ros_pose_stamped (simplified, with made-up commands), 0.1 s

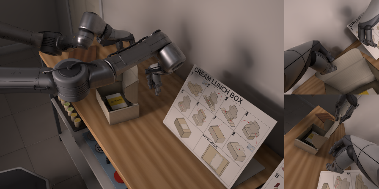R 791 -205 206, 0 0 -100, 2 100 0, 33, tips 15 26 134, 25 75 135, 6 76 135, -11 76 131. L 745 -13 265, 24 2 -97, -97 -7 -24, 1, tips 16 -38 135, 25 -56 136, 6 -56 136, -12 -56 132. Base. Camera 418 -1110 920, 26 75 -60, 94 -33 0
right_pose: {position: {x: 0.7911, y: -0.2052, z: 0.2058}, orientation: {x: 0.011, y: 1.000, z: 0.000, w: 0.000}}
right_gripper: {position: 0.0334}
right_thumb: {thumb_x: 0.0145, thumb_y: 0.0260, thumb_z: 0.1339}
right_index: {index_x: 0.0247, index_y: 0.0752, index_z: 0.1354}
right_middle: {middle_x: 0.0061, middle_y: 0.0760, middle_z: 0.1353}
right_ring: {ring_x: -0.0110, ring_y: 0.0759, ring_z: 0.1314}
left_pose: {position: {x: 0.7447, y: -0.0127, z: 0.2649}, orientation: {x: -0.726, y: 0.677, z: -0.083, w: 0.089}}
left_gripper: {position: 0.0013}
left_thumb: {thumb_x: 0.0165, thumb_y: -0.0382, thumb_z: 0.1348}
left_index: {index_x: 0.0250, index_y: -0.0556, index_z: 0.1359}
left_middle: {middle_x: 0.0063, middle_y: -0.0558, middle_z: 0.1359}
left_ring: {ring_x: -0.0115, ring_y: -0.0565, ring_z: 0.1316}
base: {forward: 0.0000, left: 0.0000, turn_left: 0.000}

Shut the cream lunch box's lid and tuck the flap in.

right_pose: {position: {x: 0.7911, y: -0.2053, z: 0.2058}, orientation: {x: 0.011, y: 1.000, z: 0.000, w: 0.000}}
right_gripper: {position: 0.0331}
right_thumb: {thumb_x: 0.0149, thumb_y: 0.0262, thumb_z: 0.1337}
right_index: {index_x: 0.0246, index_y: 0.0751, index_z: 0.1356}
left_pose: {position: {x: 0.7408, y: -0.0128, z: 0.2640}, orientation: {x: -0.723, y: 0.675, z: -0.098, w: 0.106}}
left_gripper: {position: 0.0000}
left_thumb: {thumb_x: 0.0174, thumb_y: -0.0452, thumb_z: 0.1318}
left_index: {index_x: 0.0240, index_y: -0.0506, index_z: 0.1339}
left_middle: {middle_x: 0.0063, middle_y: -0.0528, middle_z: 0.1339}
left_ring: {ring_x: -0.0115, ring_y: -0.0515, ring_z: 0.1316}
